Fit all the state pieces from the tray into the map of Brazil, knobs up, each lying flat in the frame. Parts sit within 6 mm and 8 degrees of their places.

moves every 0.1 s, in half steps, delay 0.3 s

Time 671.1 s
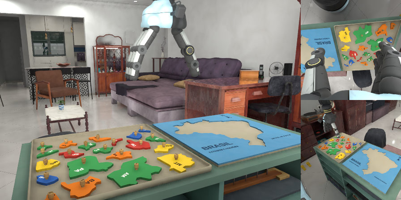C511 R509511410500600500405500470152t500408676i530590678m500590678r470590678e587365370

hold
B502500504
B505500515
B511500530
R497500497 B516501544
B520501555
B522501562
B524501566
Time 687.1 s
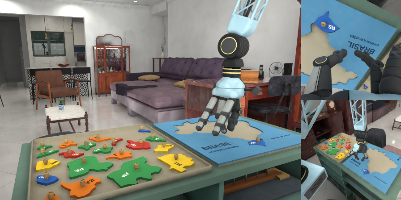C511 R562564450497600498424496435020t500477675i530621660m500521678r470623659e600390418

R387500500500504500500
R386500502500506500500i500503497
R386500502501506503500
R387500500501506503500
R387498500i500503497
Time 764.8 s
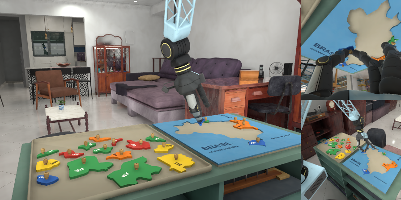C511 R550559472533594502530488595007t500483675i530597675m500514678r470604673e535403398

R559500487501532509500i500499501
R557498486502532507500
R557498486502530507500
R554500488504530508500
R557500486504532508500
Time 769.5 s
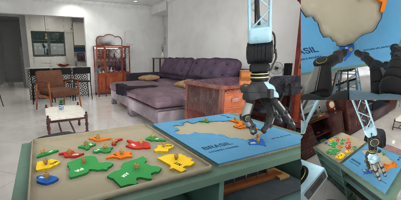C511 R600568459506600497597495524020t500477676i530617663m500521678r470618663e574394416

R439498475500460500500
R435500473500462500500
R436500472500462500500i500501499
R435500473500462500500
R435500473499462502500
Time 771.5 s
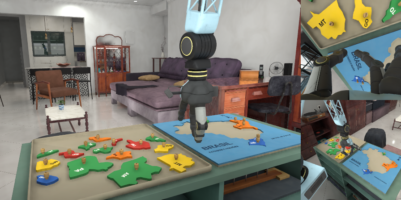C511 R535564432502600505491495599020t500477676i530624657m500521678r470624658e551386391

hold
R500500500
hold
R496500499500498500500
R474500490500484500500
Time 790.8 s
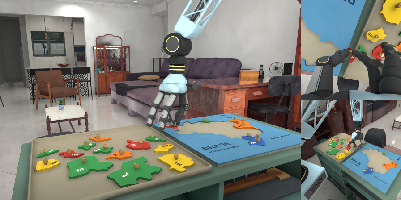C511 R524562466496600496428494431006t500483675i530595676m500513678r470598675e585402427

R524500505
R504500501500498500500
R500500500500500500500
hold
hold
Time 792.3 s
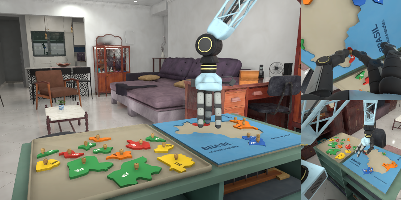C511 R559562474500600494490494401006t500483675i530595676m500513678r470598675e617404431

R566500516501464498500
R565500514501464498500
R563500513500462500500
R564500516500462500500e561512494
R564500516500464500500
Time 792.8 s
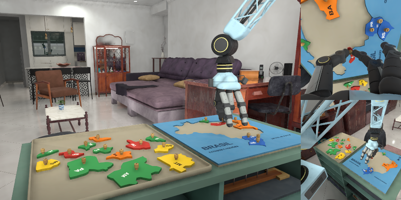C511 R575562478502600495522494403006t500483675i530595676m500513678r470598675e629406431

R564500516500464500500
R565500514500462500500
R561500513500464500500e562518488
R547502510501474498500e559524491
R531504508501482498500e554528496
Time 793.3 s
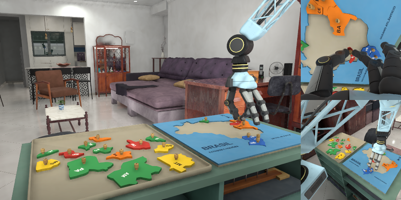C511 R594562483504600496558495418006t500483675i530595676m500513678r470598675e647409428

R522504505500486500500e566544497
R522504503500486500500e587566496
R525506506500486500500e603590492
R517506505500488500500e603606492
R510508501500490500500e590614494
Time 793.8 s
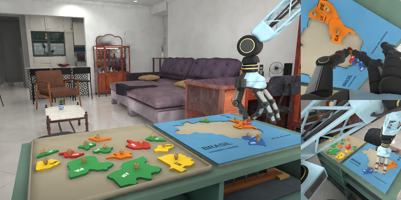C511 R602562484505600496571494430006t500483675i530595676m500513678r470598675e660416427

R508506500500492500500e578614493
R511502505502494501500e571616489
R509498505e545580491
R504500501e516532497
Re499506502
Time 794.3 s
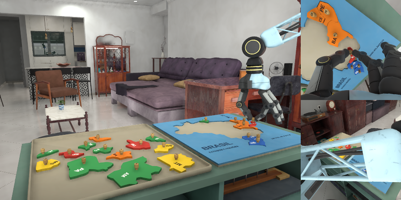C511 R607564486505600497578495438006t500483675i530595676m500513678r470598676e689449424

R498500499
hold
hold
R498502499500498500500e518548497
R500502500500496500500e533604494
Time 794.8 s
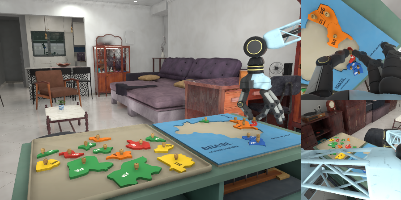C511 R608564486505600498578495438006t500483675i530595676m500513678r470598676e691454423

R504502499e532614491
R504500501e516570495
R500500500
hold
hold
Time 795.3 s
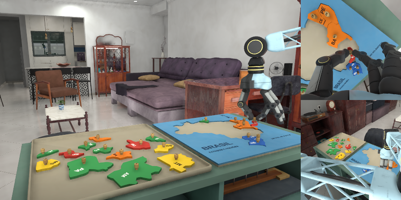C511 R608564486504600498579495440006t500483675i530595676m500513678r470598676e697472422

hold
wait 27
R501500498e508542496
Re508552496
hold
R500500500501500498500
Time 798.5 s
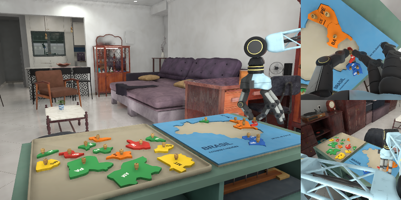C511 R608563486505600498580495440006t500483675i530595676m500513678r470598676e697476422

hold
Rt500511495i500499500m500485494r500499500
hold
hold
R500500500m500484493r500498501
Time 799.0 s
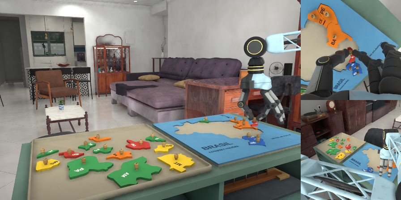C511 R608564486505600498579494440006t500484675i530595676m500513678r470597676e698479422

hold
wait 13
R501500498
R501500498502500501500
hold
R500500500
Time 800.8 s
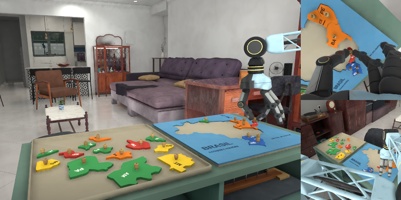C511 R608564486505600498579494440006t500484675i530594676m500514678r470595677e698479421

hold
hold
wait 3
R500500500501522498500e503508499
R500500500503548499500
R500500500504566499500e500508500
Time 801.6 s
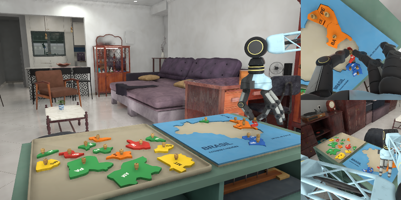C511 R608564486505600499579495440006t500484675i530594676m500514678r470595677e698479421

R500498500504576499500
R500500500504580499500e500504500
R500500500505580497500e503508499
R501500498504580499500
R500500500504580499500e500504500
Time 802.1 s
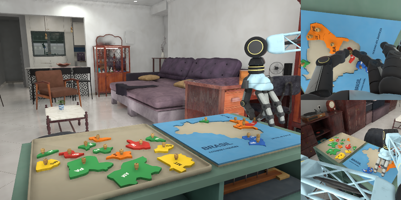C511 R608564486505600499531497405006t500484675i530594676m500514678r470595677e698480421

R500500500504580499500e500510500
R498500499504580499500
R500498500504580499500e500502500
R500498500505580497500e499508502
R500500500504582499500
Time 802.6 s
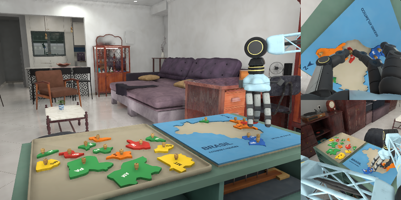C511 R608564486505600499465501406006t500484675i530594676m500514678r470595677e698482421

R500500500504582499500e499502502
R500500500504580499500e500506500
R498500499504580499500e500508500
R501500498504580499500e497508501
R501500498504580499500e497508501
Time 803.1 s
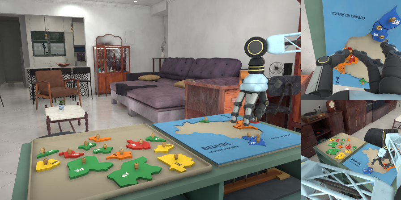C511 R608564486505600499410504457006t500484675i530594676m500514678r470595677e698482421

R500500500504580499500e500504500
R500500500504582499500
R500498500504574499500
R500498500503544499500
hold
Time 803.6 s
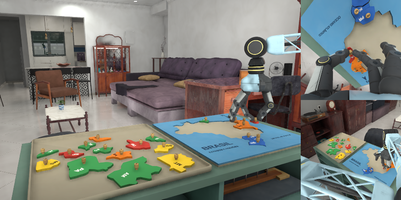C511 R608564486505600499405505530006t500484675i530594676m500514678r470595677e699484421

hold
hold
hold
Re497474501
Rt500510496m500483492e495448503
Re490438505
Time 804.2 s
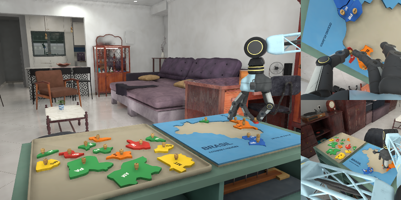C511 R608564486506600498417505555006t500484675i530594676m500514678r470595677e698482421

Re491442503
Re489442503
Re487442502
Re484446503
Re482446503
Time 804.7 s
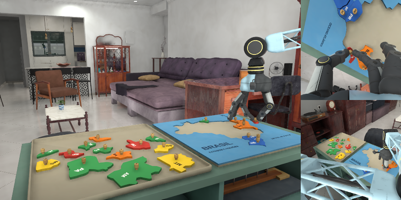C511 R608564486506600498416506555006t500484675i530594676m500513678r470595677e696470422

Re480444502
Re478448504
Re479448502
Re477448501
Re474450502
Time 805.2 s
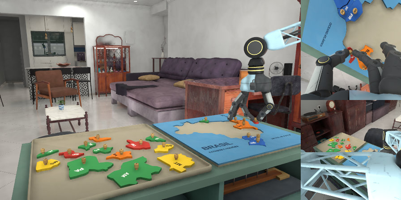C511 R608564486506600499416506555006t500484675i530594676m500513678r470595677e692455423

Re472448502
Re472452502
Re472456502
Re470456501
Re468456501
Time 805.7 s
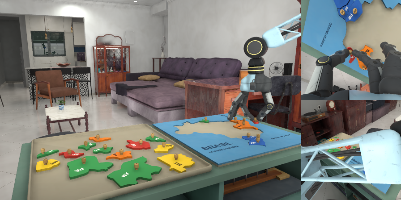C511 R608564486506600499416505555006t500484675i530594676m500513678r470595677e683439424

Re468458501
Re466460502
R500498500500502500500e466462502
Re466464502
Re466466502
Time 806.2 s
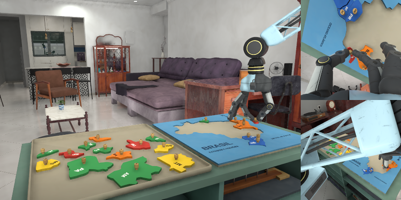C511 R608564486506600499416505555006t500484675i530594676m500513678r470595677e675428424

Re464466501
Re464468501
Re464470501
Re465472499
Re465474499
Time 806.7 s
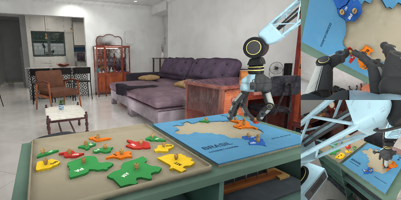C511 R608564486506600499417505555006t500484675i530594676m500513678r470595677e665418425

Re462474501
Re464474501
Re464476501
Re465480499
Re465480499
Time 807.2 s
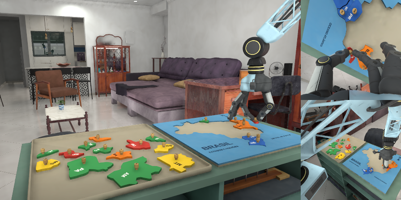C511 R608564486506600499417505555006t500484675i530594676m500513678r470594677e657413425

Re465480499
Re466482500
Re466484500
Re466484500
Re466486500
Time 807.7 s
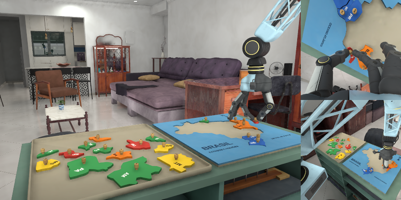C511 R608564486506600499417505555006t500484675i530594676m500513678r470594677e648407425

Re466486500
Re466486500
R498500499502530501500
R498500499504570499500
R500498500505596497500
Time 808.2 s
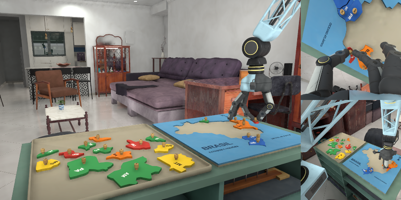C511 R608564486506600499417505555006t500484675i530594676m500513678r470595677e639403425

R500498500505604497500
R500500500507606498500
R501500498507608498500
R498498499506608500500
R498498499506610500500e450494499
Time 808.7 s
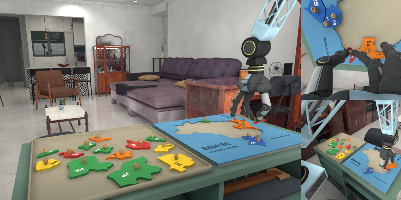C511 R608564486506600498466503594006t500484675i530594676m500513678r470595677e626399425

R500500500507610498500
R500500500505608497500
R498500499505608497500
R500500500507610498500e446500498
R500500500507610498500
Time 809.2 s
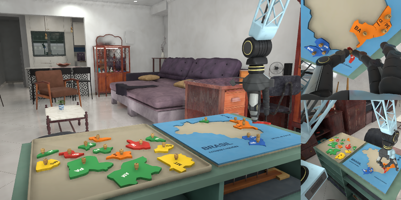C511 R608564486505600499570497571006t500484675i530594676m500513678r470594677e608397425

R500498500507610498500
R506502502505594497500
R519510506503564497500
R527514508501534498500
R517508505500514500500
